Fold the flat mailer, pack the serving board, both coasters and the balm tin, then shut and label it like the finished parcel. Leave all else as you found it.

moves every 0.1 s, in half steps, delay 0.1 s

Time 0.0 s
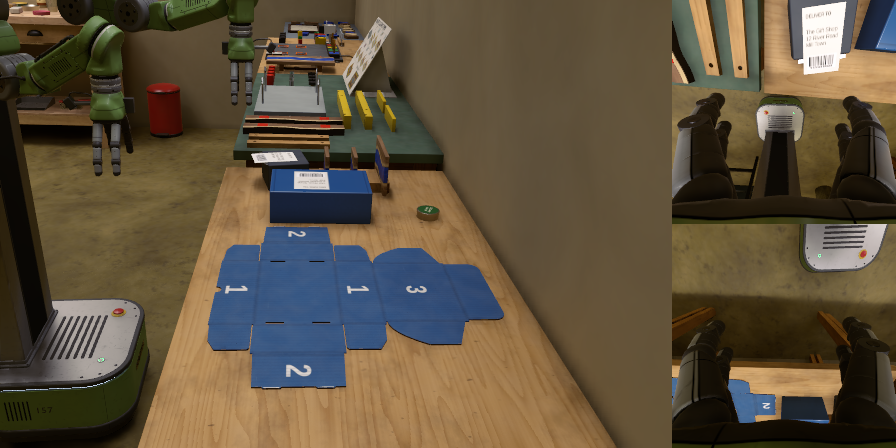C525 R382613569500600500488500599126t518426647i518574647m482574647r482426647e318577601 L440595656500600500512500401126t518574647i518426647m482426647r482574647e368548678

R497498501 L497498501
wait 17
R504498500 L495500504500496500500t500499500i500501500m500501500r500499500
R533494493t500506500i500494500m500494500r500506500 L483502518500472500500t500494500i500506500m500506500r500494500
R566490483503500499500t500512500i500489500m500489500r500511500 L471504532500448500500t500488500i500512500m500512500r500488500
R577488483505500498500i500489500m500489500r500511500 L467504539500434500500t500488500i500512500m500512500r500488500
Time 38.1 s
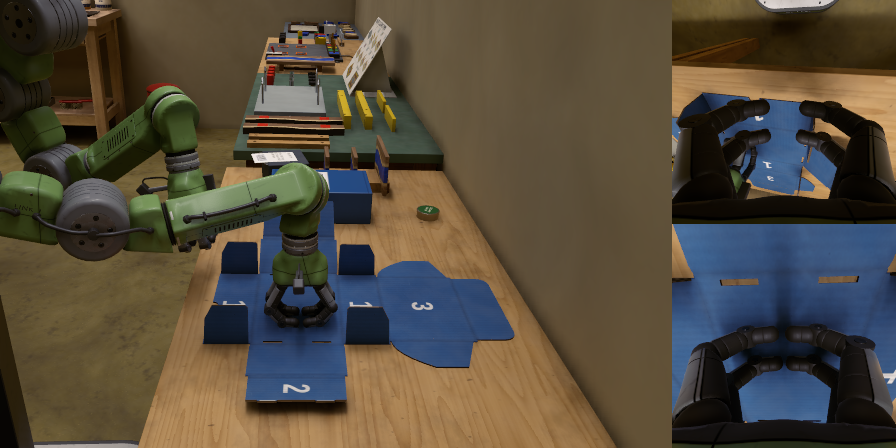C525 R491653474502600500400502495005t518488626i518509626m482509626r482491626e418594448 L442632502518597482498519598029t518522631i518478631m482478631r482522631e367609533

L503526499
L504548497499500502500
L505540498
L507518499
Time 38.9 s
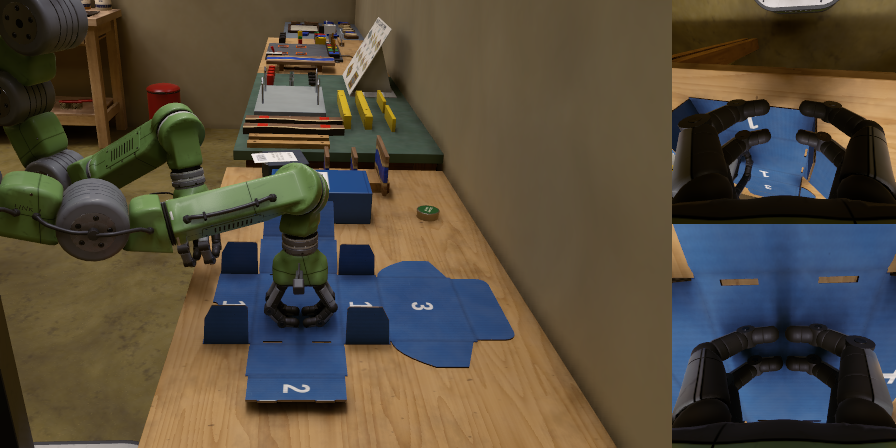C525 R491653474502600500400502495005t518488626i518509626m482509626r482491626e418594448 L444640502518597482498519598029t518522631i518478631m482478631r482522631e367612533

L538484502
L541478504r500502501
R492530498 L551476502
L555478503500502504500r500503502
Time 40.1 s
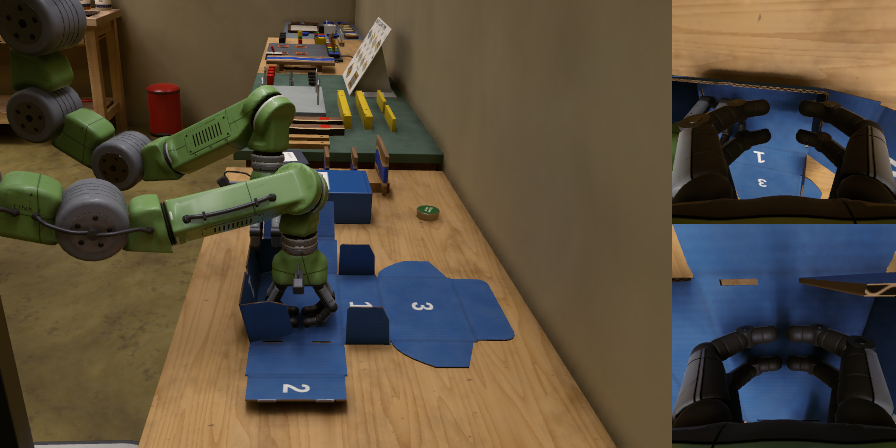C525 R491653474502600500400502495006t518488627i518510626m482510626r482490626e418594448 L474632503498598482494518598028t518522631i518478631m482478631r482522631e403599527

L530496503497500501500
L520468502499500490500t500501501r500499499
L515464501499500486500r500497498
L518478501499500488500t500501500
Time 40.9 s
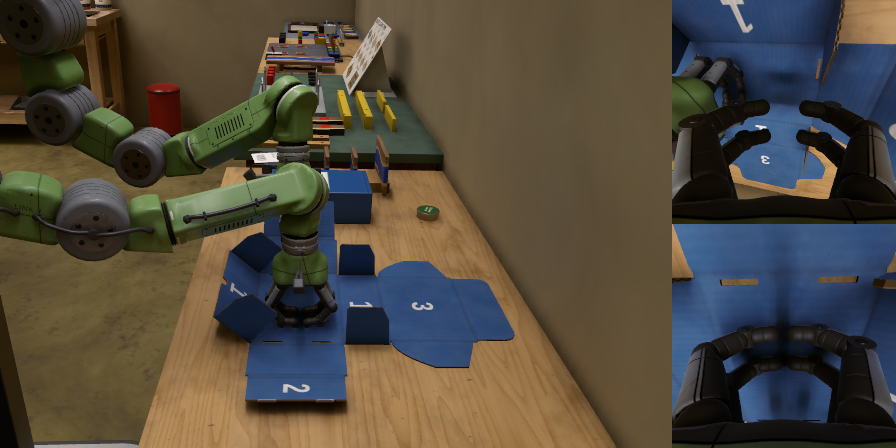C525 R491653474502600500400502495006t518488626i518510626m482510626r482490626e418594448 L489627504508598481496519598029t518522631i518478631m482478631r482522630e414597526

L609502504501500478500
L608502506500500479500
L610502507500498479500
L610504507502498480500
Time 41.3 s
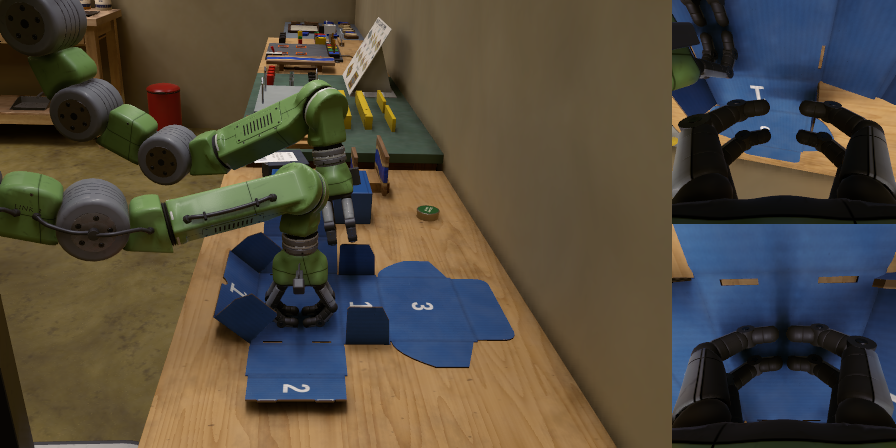C525 R491653474502600500400502495006t518488626i518511626m482510626r482490626e418594448 L512627505521596482499519598029t518522631i518478631m482478631r482522630e425595525

L605504504502500480500
L593502505501500482500
L563502505500500487500
L533502502
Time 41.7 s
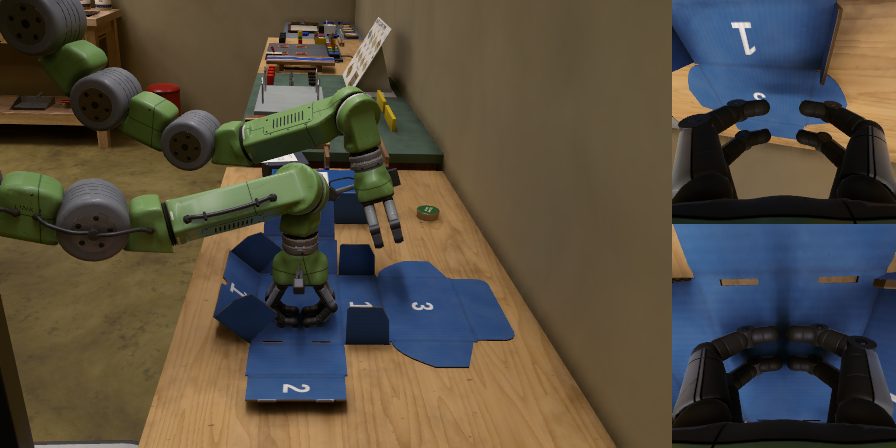C525 R491653474502600500400502495006t518488626i518511626m482510626r482490626e418594448 L532628507532593483501518598029t518522631i518478631m482478631r482522630e437587525

hold
hold
hold
hold
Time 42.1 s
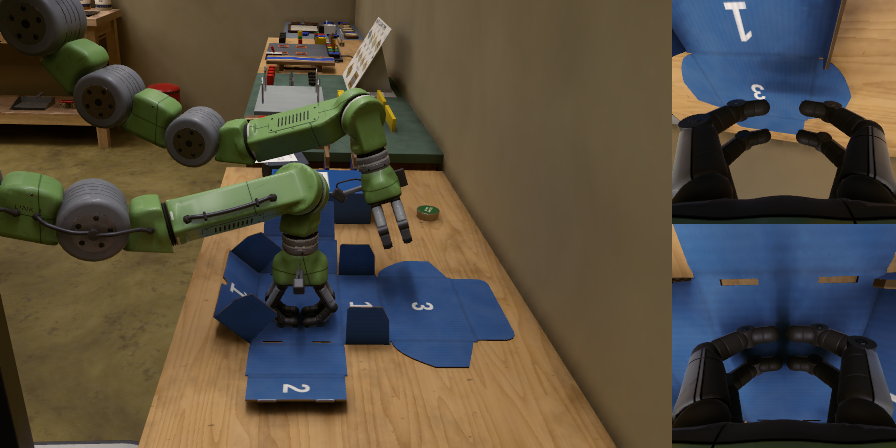C525 R491653474502600500400502495006t518488626i518511626m482510626r482490626e418594448 L534628507534592483501518598029t518522631i518478631m482478631r482522630e438585525

L502532501
L504560502499498497500
L501554503
L497524501
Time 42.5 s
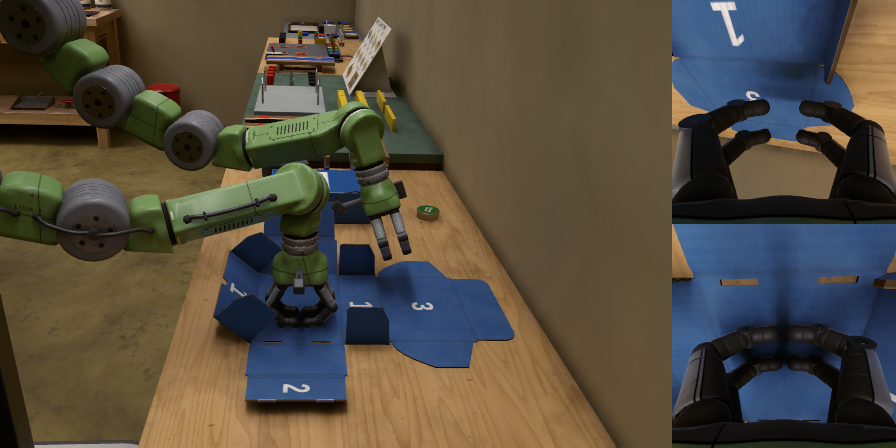C525 R491653474502600500400502495006t518488626i518511626m482510626r482490626e418594448 L535634507534592483501518598029t518522631i518478631m482478631r482522630e438587525

L495508502
L491504500
L484500500
L474498497
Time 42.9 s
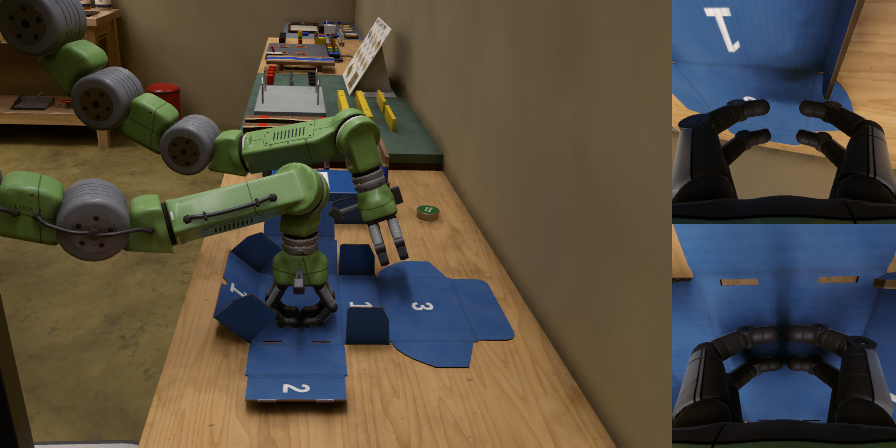C525 R491653474502600500400502495006t518488626i518511626m482510626r482490626e418594448 L534637507535592483501518598029t518522631i518478631m482478631r482522630e436589526

L470488497
L465480497
L458476498
L452478497t500499500
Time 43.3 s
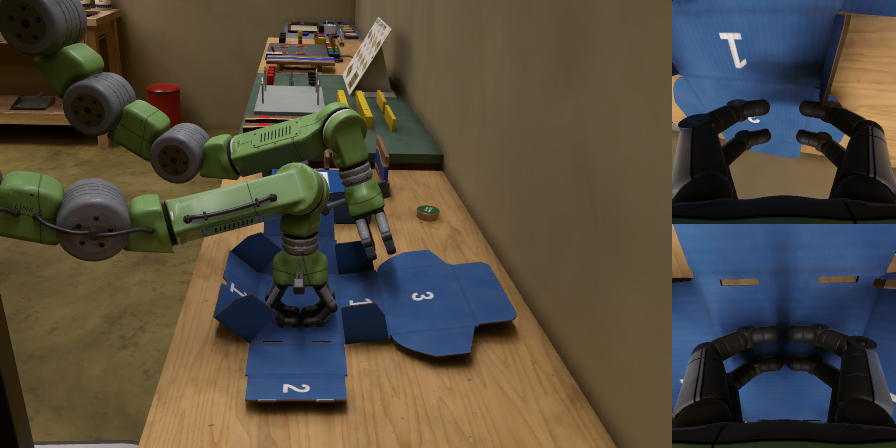C525 R491653474502600500400502495006t518488626i518511626m482511626r482490626e418594448 L527633507536592483501518598029t518522631i518478631m482478631r482522630e431594526

L446482496
L441488495
L438498496
L440508497
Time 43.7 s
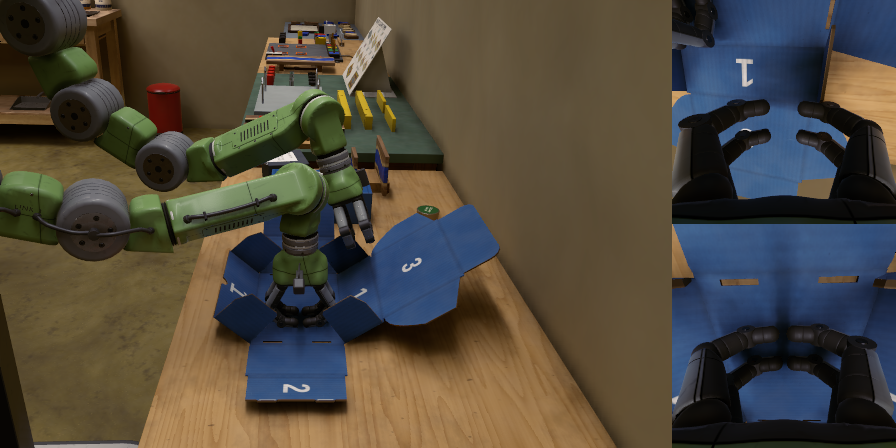C525 R491653474502600500400502494006t518488626i518511626m482511626r482490626e418594448 L518628506536592483502518598027t518521630i518478631m482478631r482522630e424598526

L443516496t501502501
L443522496
L447530497
L456536497t500503502
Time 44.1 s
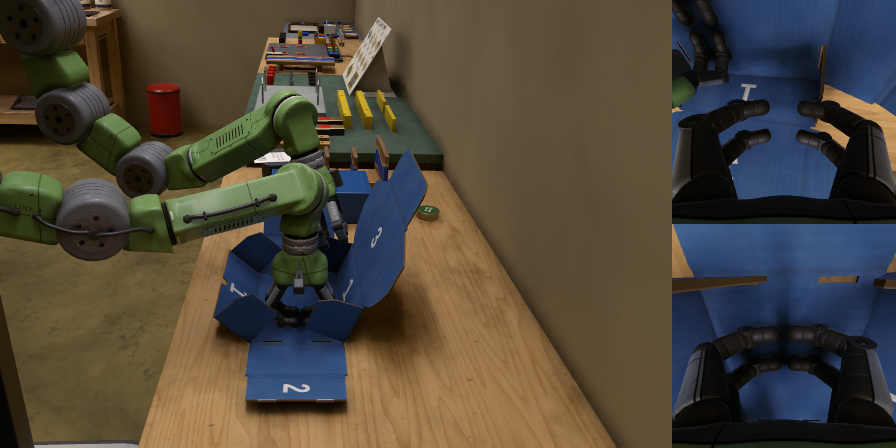C525 R491653474502600500400502494006t518488626i518511626m482510626r482490626e418594448 L504630505536592483501517598027t519521630i518478631m482478631r482522630e414604526

L467538498
R490524497 L478538499
R486494497 L491530500t500504503
R481458497
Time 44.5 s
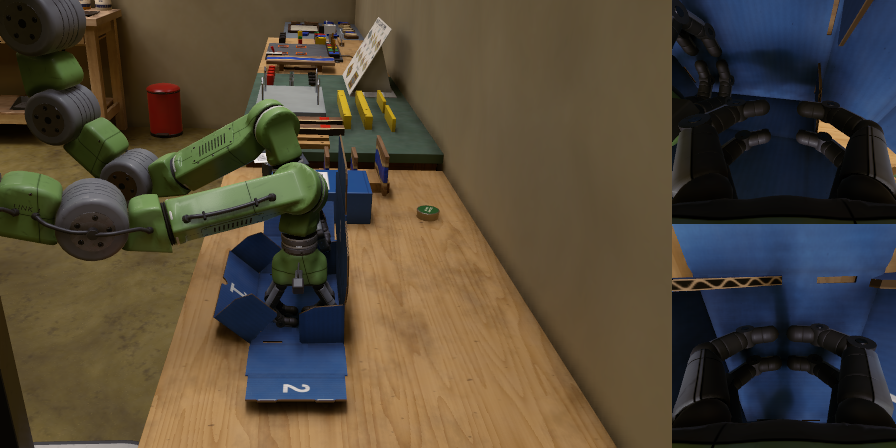C525 R490653474501600500400501494009t518486628i518511627m482511627r482488628e418594448 L497634505536592484500517599026t519520628i518478631m482478631r482522630e407608526

R480420498t500498502i500503502m500504502r500497502 Lt500506505
R478398499t500498501i500504501m500503501r500496501 L502516501
R471398498502504501500t500497500m500504500r500496500 Lt500506505
R471406498502512501500t500499500m500502500r500498500
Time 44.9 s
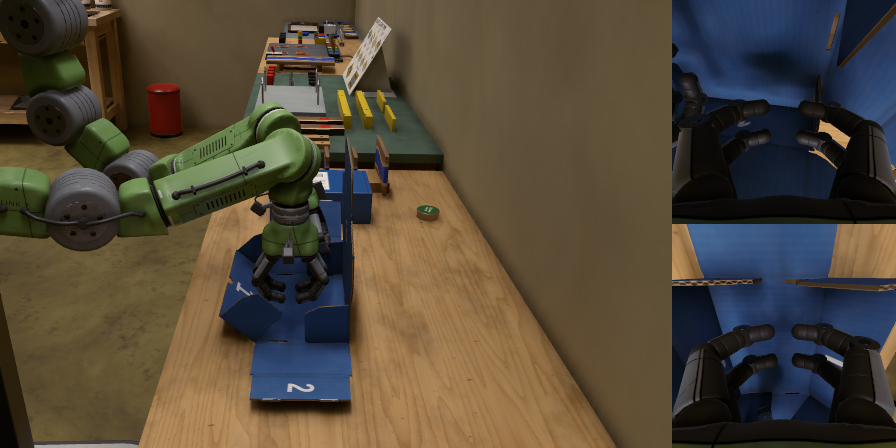C525 R486639473501600500400501494016t518484631i518516630m482516630r482485631e415589447 L498635505535592484500517599027t519521630i518478631m482478631r482522630e406608526

R475434496504522502500t500495500i500505500m500505500r500495500
R482464495505532503500t500496500
R486486492505538503500
R489494494505538503500 Lr500501501
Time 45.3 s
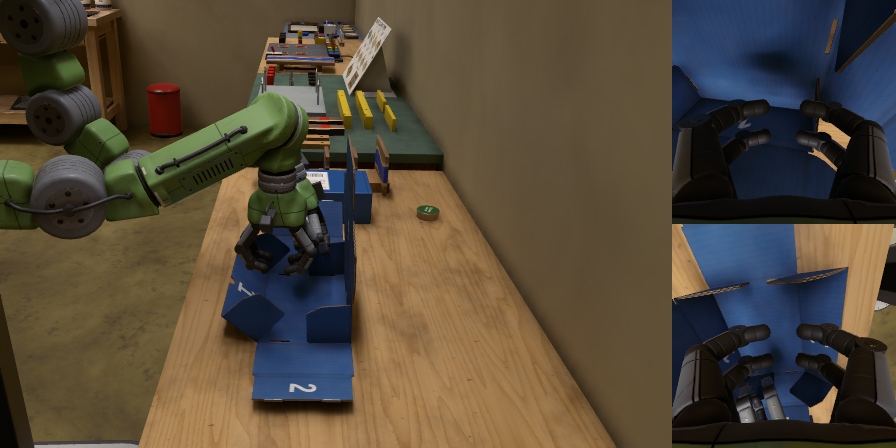C525 R481625472501600503401500513026t518479631i518521631m482521631r482479631e412584445 L497635505535592484500517599029t519523631i518478631m482478631r482522630e406608526

R489498494505538503500 Lt499503502
R489498494507538504500
R488498493505536503500e489506492
R489498494506536501500e486502492 Lt500502502
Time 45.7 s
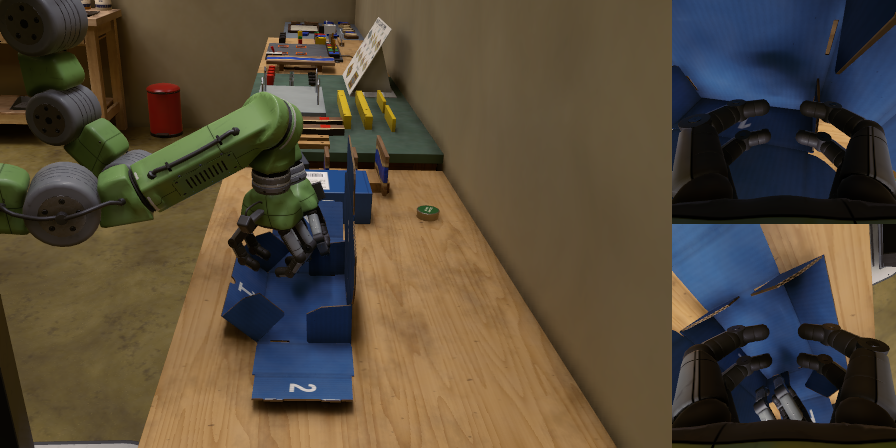C525 R479624471500600508408497539028t518478631i518522631m482522631r482478631e410586444 L497635505535592484500517599029t518523631i518478631m482478631r482522630e406608526

R489498494506538501500e486504492 Lt500502501
R489498494506538501500e484510491
R488498493506536501500 Lt500501501
R489498494506536501500
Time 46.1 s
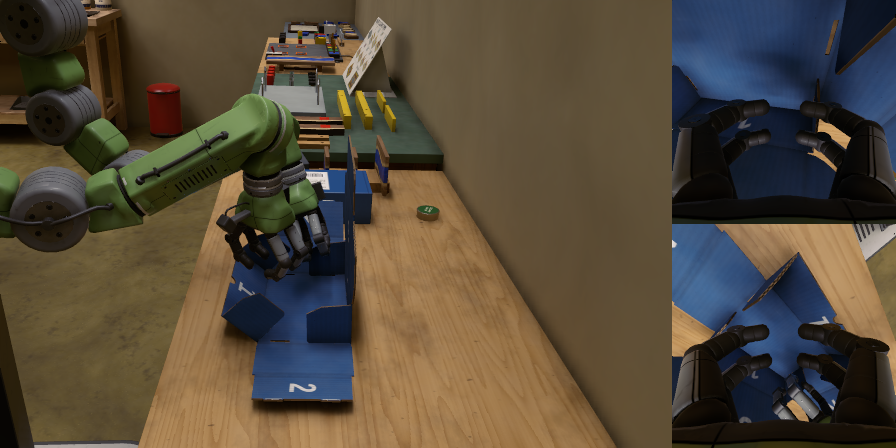C525 R477624470502599512422495562028t518478631i518522631m482522631r482478631e407587442 L497635505535592484500517599029t518523631i518478631m482478631r482521630e406608526

R489500494506538501500
R489500494505538503500e486508492
R488498493507536504500e483504493 Lt501501501
R489498494508536502500e480506491 Lr500502502
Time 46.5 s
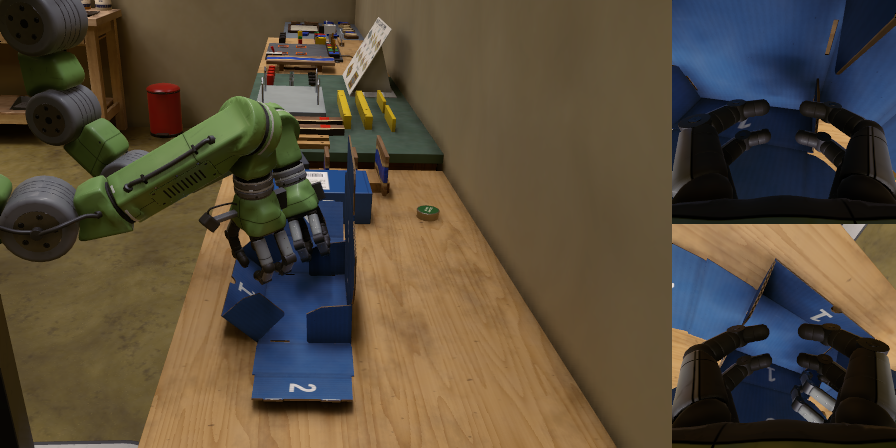C525 R475623469505599515442490581028t518478631i518522631m482522631r482478631e403590440 L497635505535592484500517599029t518523631i518478631m482478631r482521630e406608526

R489500494506538501500e481512492
R489498494506538501500e485516494 Lt500501501e501504503
R488498493506536501500
R488498493506536501500 Lr500503502
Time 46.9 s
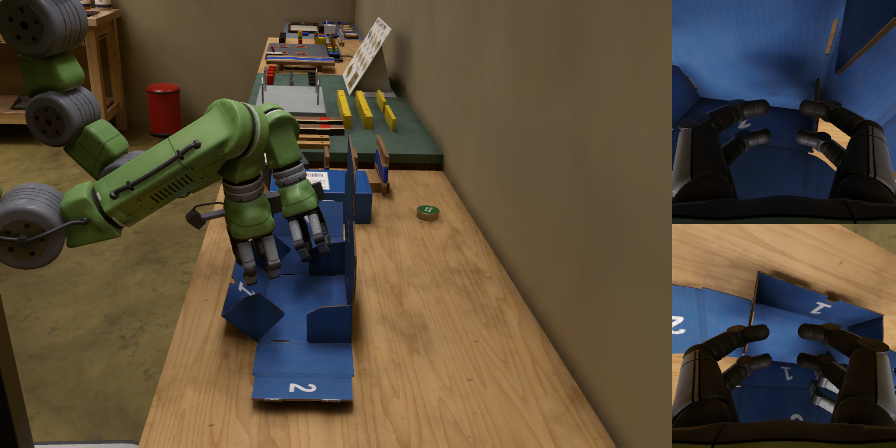C525 R473623467509598518466486593028t518478631i518522631m482522631r482478631e400593439 L498635505536592484501517599029t519523631i518478631m482478631r482521630e406609526

R488498496505536503500 Lt500500501
R490498497505532503500
R493500496502522501500
R496500498500510500500
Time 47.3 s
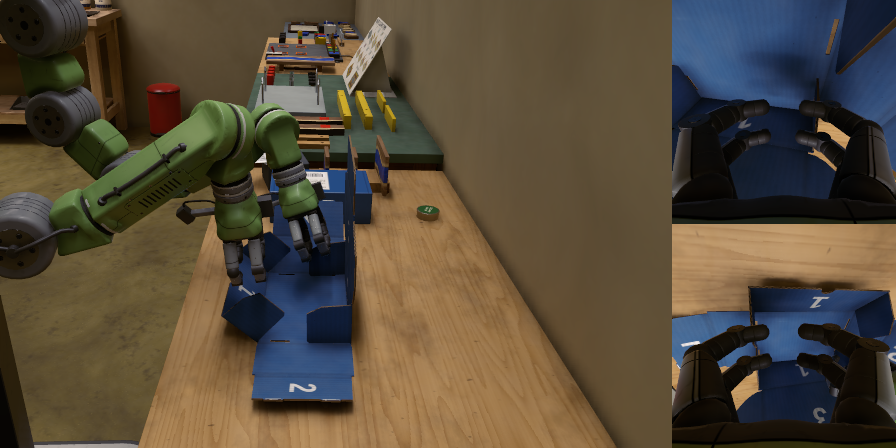C525 R470623466512597520489481598028t518478631i518522631m482522631r482478631e396596438 L498635505536592484501517598028t519522631i518478631m482478631r482521630e406609526

hold
Lt499501500
Lr500504502
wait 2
R510516503502502496500
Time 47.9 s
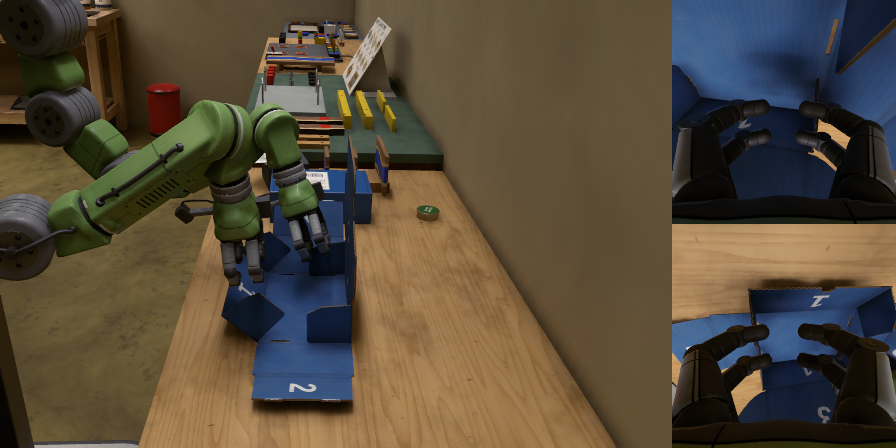C525 R470623466513597519492482598028t518478631i518522631m482522631r482478631e396596438 L498635505536592484501517598028t518522631i518478631m482478631r482521630e406609526

R519532508503504495500 Lr500504502
R520536506501504494500
R516526504
R510514503500502496500
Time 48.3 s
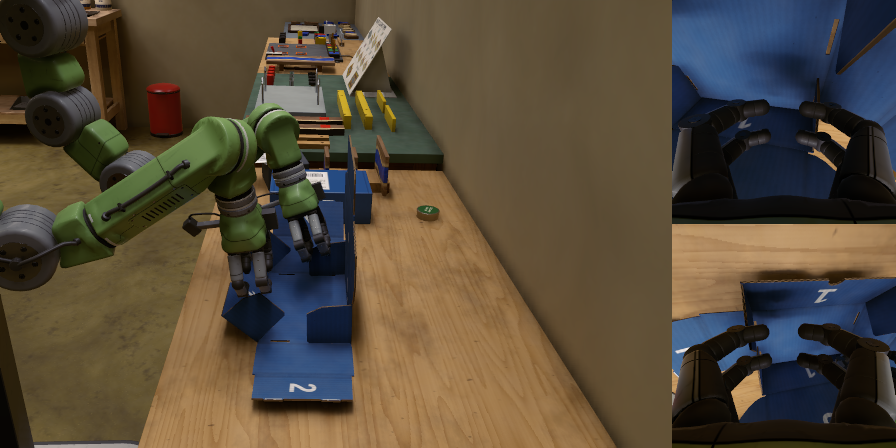C525 R473628467515597520493481598028t518478631i518522631m482522631r482478631e396601438 L498635505536592484501517599028t518522630i518478631m482478631r482521630e406609526

R508506502 Lt501500501
R518504501500500496500
R531502501501500494500 Lr500504502
R540504501502500492500t500498502 Lr500504502
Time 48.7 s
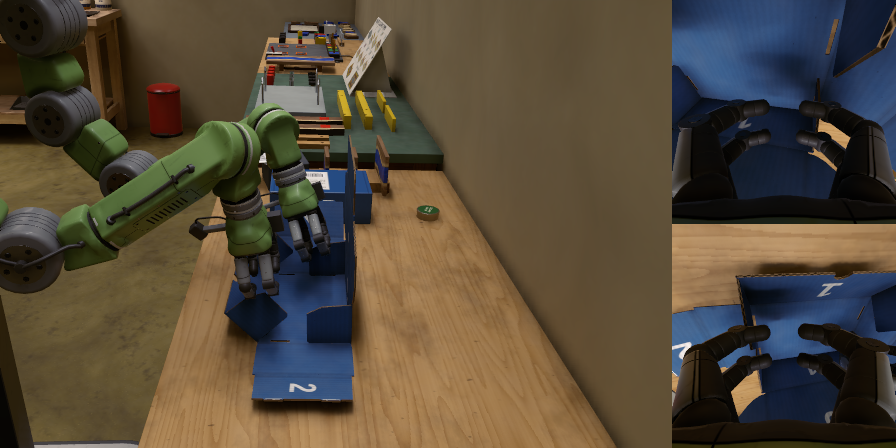C525 R476629467518596520493481598026t518480629i518522631m482522631r482478631e398602438 L498635505536592484501517598028t518522631i518478631m482478631r482522631e406609526

R545508501500500491500
R547512501500500491500t500497502
R546518502502500492500
R543522500501500494500
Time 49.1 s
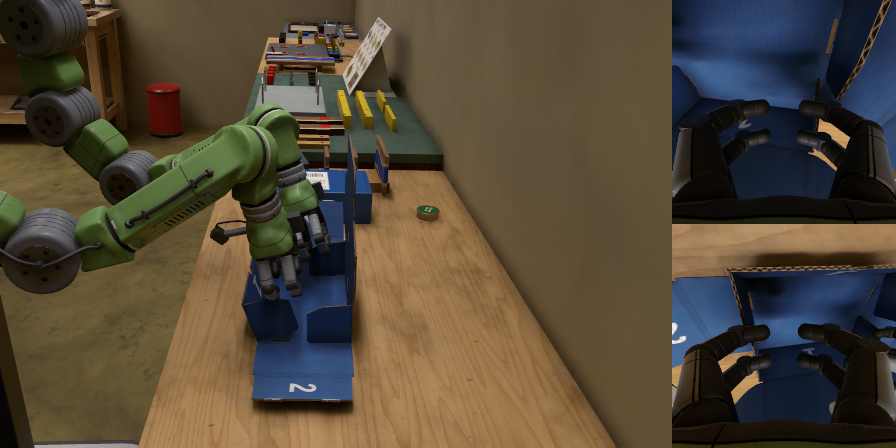C525 R487630468524595520492482598027t518479630i518522631m482522631r482478631e403602439 L498635505536592484501517599028t519522631i518478631m482478631r482522631e406609526

R536524501t500498502
R522518501
R509512500
Rt500498501
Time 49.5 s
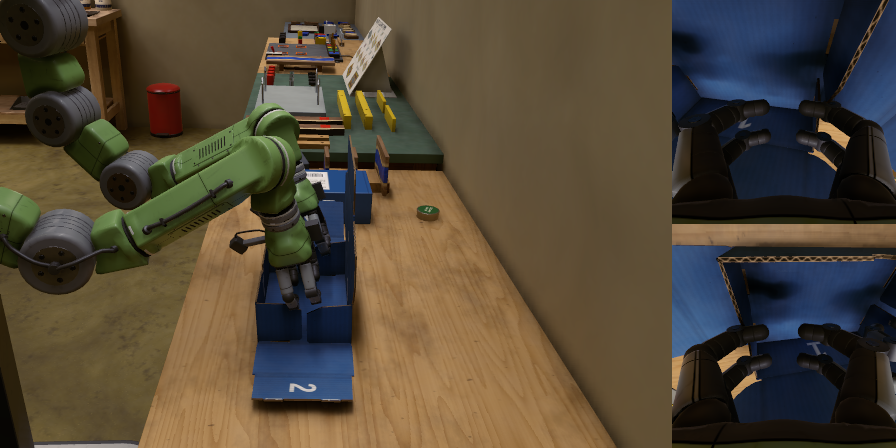C525 R494633468526595519492482598028t518478631i518522631m482522631r482478631e408603440 L498635505536592484501517599028t519522631i518478631m482478631r482522631e406609526

Lt499501500
R497506501503500499500
hold
Lr500504502
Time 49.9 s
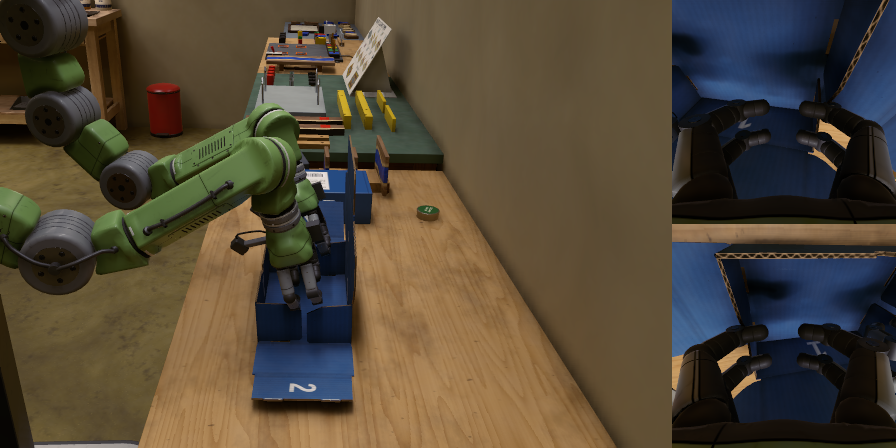C525 R494633468526594520492482598029t518477631i518522631m482522631r482478631e408603440 L498635505536592484501517599028t518522630i518478631m482478631r482522631e406609526

Rt500499501
R498508499
R502510501
R504510502
hold
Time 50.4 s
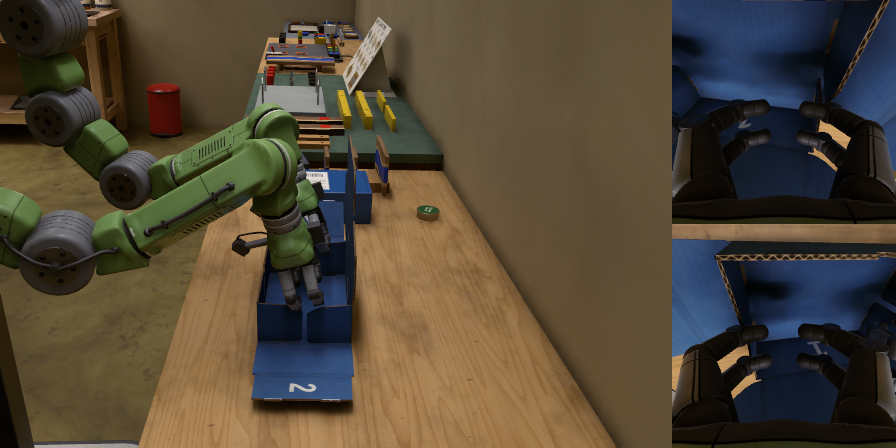C525 R495634468527594520492482598029t518477631i518522631m482522631r482478631e408603440 L498635505536592484501517599029t518522630i518478631m482478631r482522631e406609526

R499506502t500500501
Lt501500501
hold
Lr500503502
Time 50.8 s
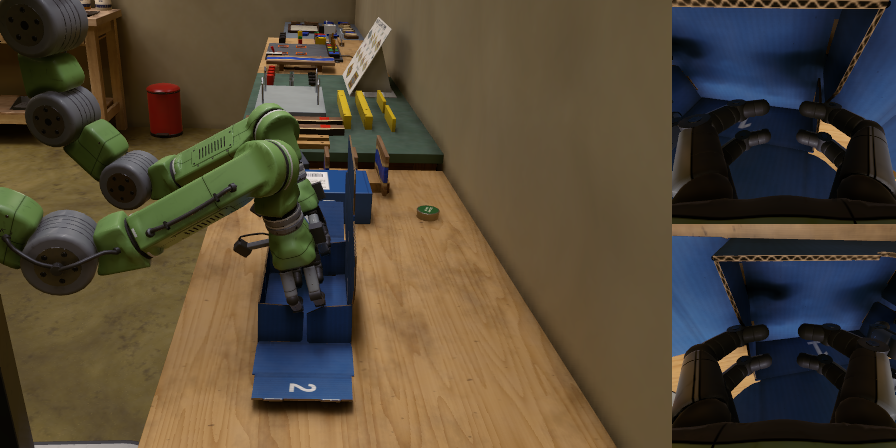C525 R495634468527594520492481598028t518478631i518522631m482522631r482478631e409603440 L498635505536592484501517599029t518522630i518478631m482478631r482522631e406609526

R496506500500500504500
R496512500500500513500
R493518501500500521500
R491522500500502525500
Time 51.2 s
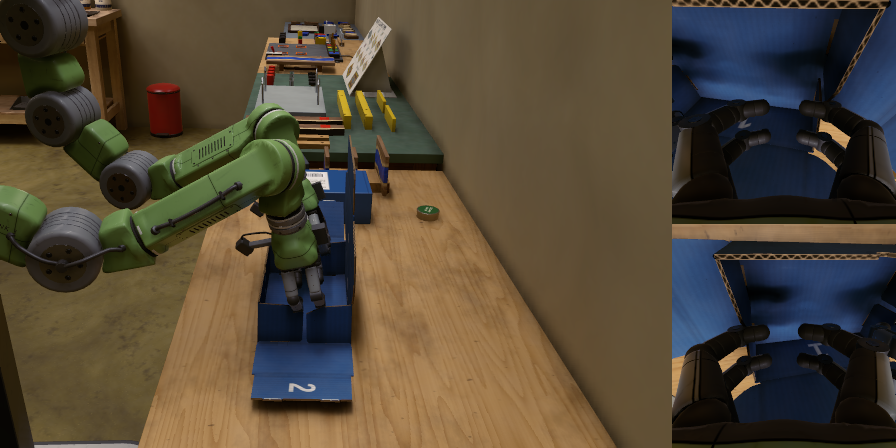C525 R495634468521596519493482598027t518479630i518522631m482522631r482478631e410602440 L498635505536592484501517599028t519522631i518478631m482478631r482522631e406609526

R490522501502502522500 L507494504497502505500
L521464507497502510500
Rt501497501 L527444512499500511500r500502501
R491520500503500504500t501497502 L518450517498496508500r500498499
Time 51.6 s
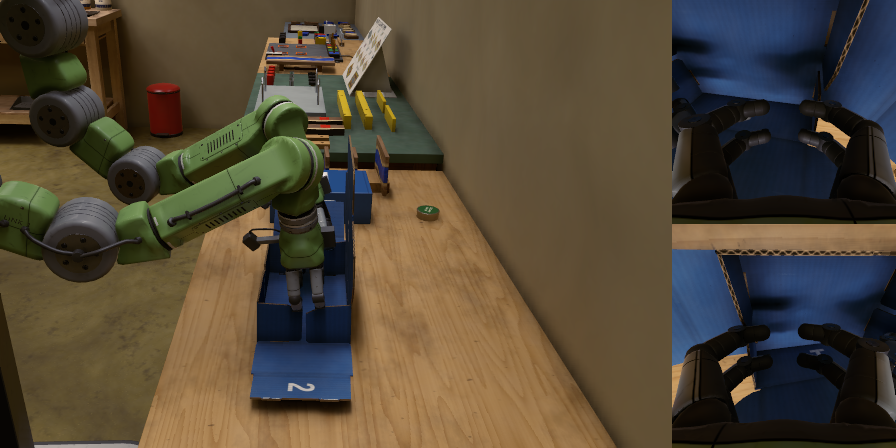C525 R495635468512598518495482598027t518479630i518522631m482522631r482479629e416598441 L500631506532593483501518598029t519522631i518478631m482478631r482525632e410606526

Rr500498502 L504464527498486504500t500500499r500497498
Rr500498503 L492472544500476500500
Rr500497503 L487474554501470498500
Rt500496503r500497503 L484476559501466498500
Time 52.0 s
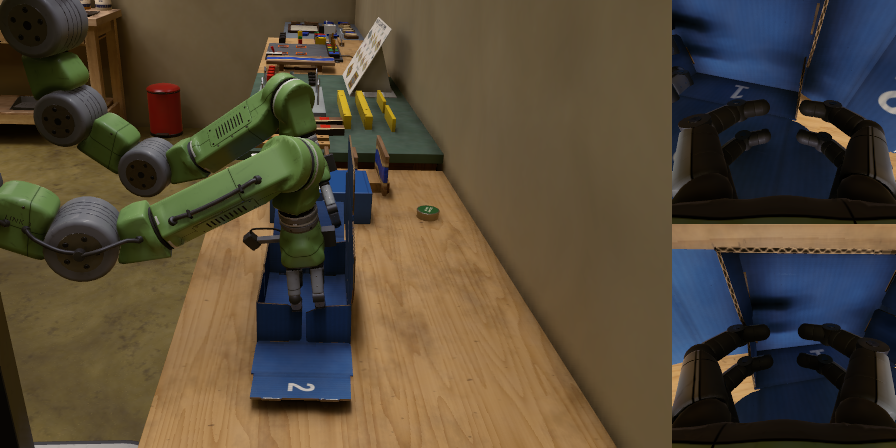C525 R495635469512598518495483598027t519479630i518522631m482522631r482480629e416598442 L501623513532594486489519598029t519522630i518478631m482478631r482522631e414602528

L485474562499464497500
Rr500496503 L484474564499464497500
L484476564499462497500
L486480563497462496500
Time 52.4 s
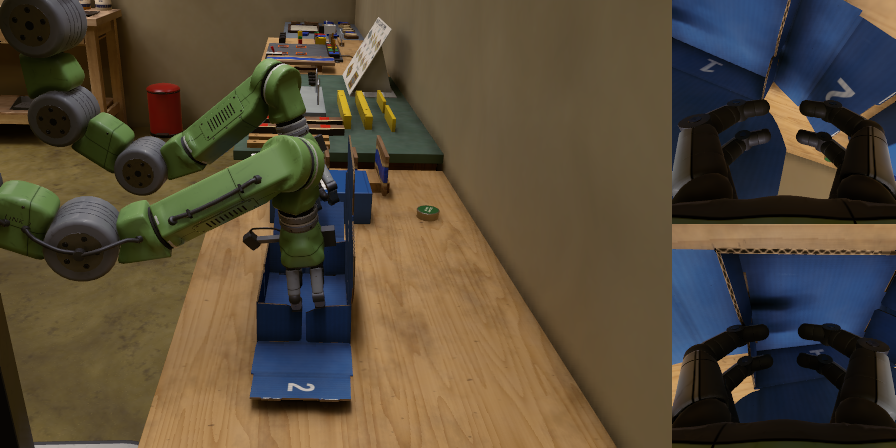C525 R495635469512598518495483598028t519478630i518522631m482522631r482479630e416598442 L497618527537593494464520591029t519522630i518478631m482478631r482522631e411603531

Rr500496503 L488488560494464494500
Rt500497502 L489494558491466491500
L490500556489468487500
Rr500495503 L491504554487468486500
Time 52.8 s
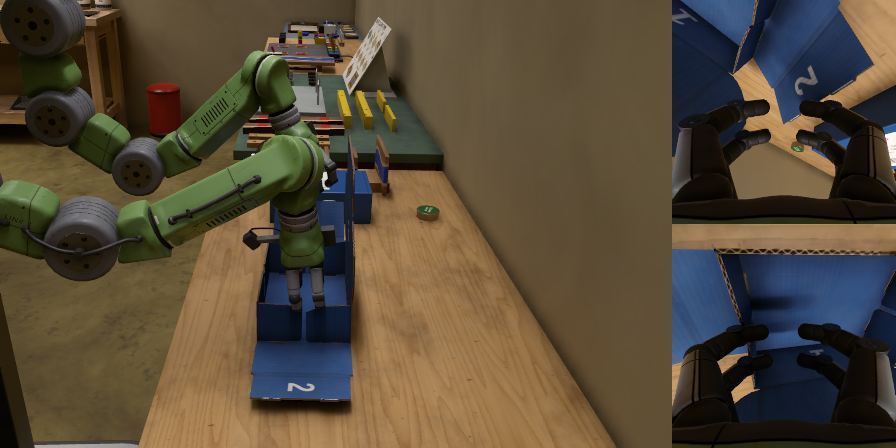C525 R495635469512598518495483598028t519478631i518522631m482522631r482479630e416598442 L495616538541591499446526580029t519522630i518478631m482478631r482522631e408605534

L495508552487470486500
Rt500498502 L496510550485470485500
L495512547485470485500
L494512545485472485500
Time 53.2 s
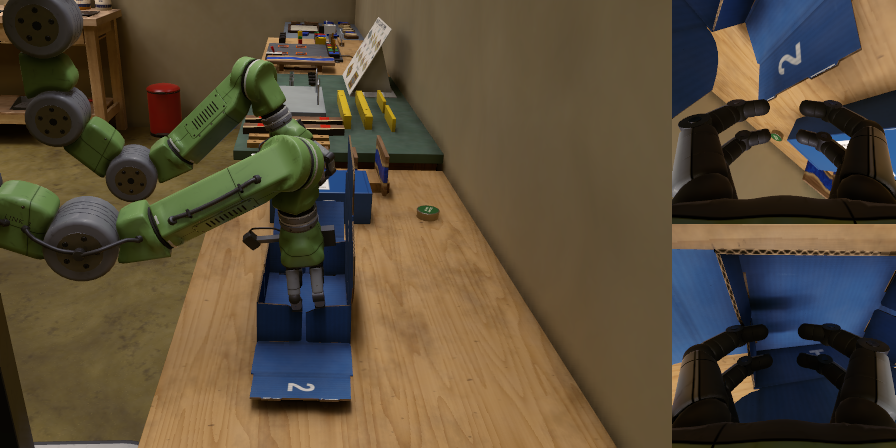C525 R495635469512598518495483598029t518477631i518522631m482522631r482479630e416598442 L494617551552585500432542560029t519522630i518478631m482478631r482522631e402609538

L494510536491478488500
Rt500499501r500495503 L497504519495488493500
L499500506
L500500500
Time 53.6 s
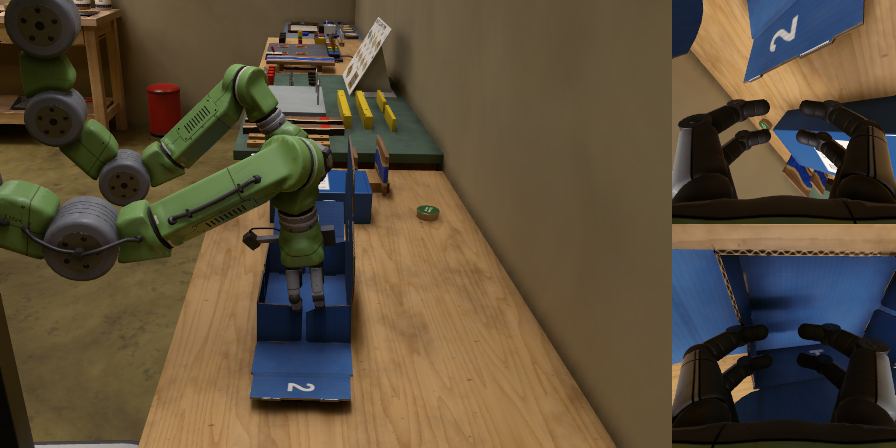C525 R495635469512598518494483598029t518477631i518522631m482522631r482479630e416598442 L493619557558582501428550548029t519522630i518478631m482478631r482522631e397613539

L500500500500500500500
Rr500494503
Rt500499501
Rr500494504
L499498497
Rt501500501 L497498496
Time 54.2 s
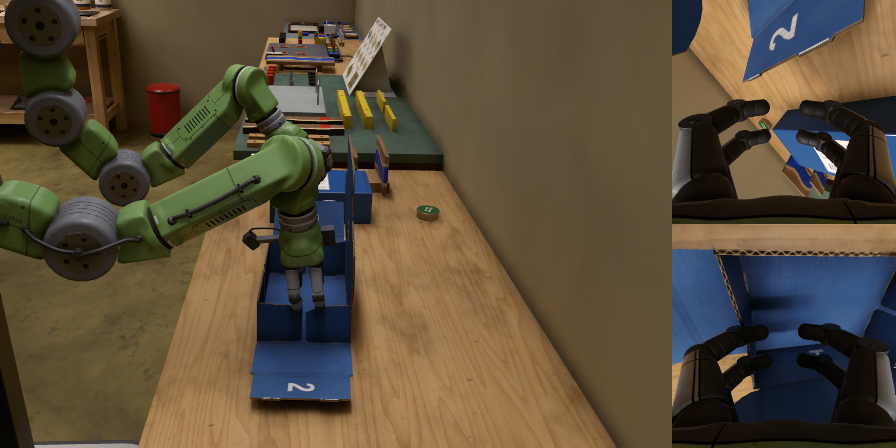C525 R495635469512598518494483598028t518477631i518522631m482522631r482479630e416598442 L493619558558582501428550548029t519522630i518478631m482478631r482522631e397613539

L497498496
hold
Rr500494503
Rt500498501
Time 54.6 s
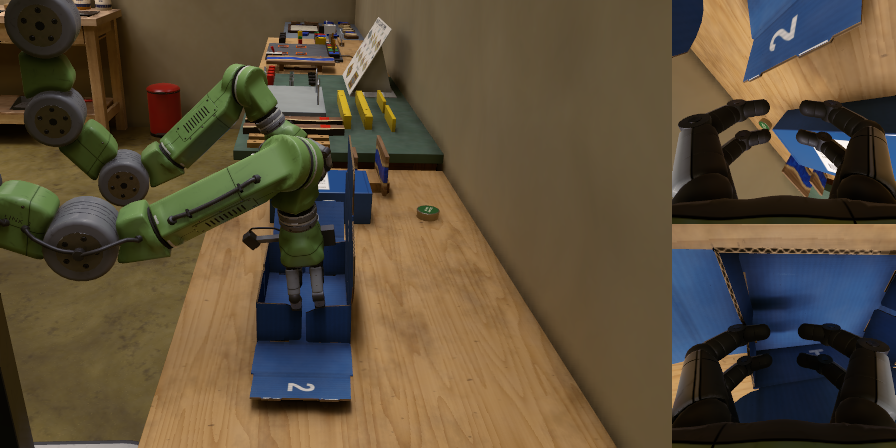C525 R495635469512598518494483598027t519479630i518522631m482522631r482478631e416598442 L493619557558582501428550548029t519522630i518478631m482478631r482522631e397613539

L499506497
L494544494
Rt500497502 L489584494
L488596493502500501500
L489582492
